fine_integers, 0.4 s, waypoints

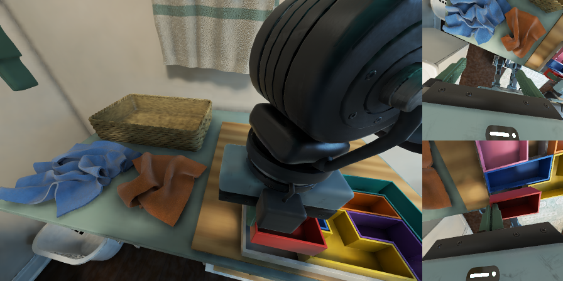R 349 -67 103, 0 0 -100, -19 -98 0, 2. L 414 264 287, 0 0 -100, 0 -100 0, 110. Base. Camera 256 0 328, 78 0 -63, 0 -100 0
34894,-6706,10272,31253,-3008,45,202,41382,26366,28681,31414,25,13,11000,0,0,0

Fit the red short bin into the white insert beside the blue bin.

34986,-6515,9907,31349,-3020,172,28,41388,26374,28676,31412,25,12,11000,-6,1,0
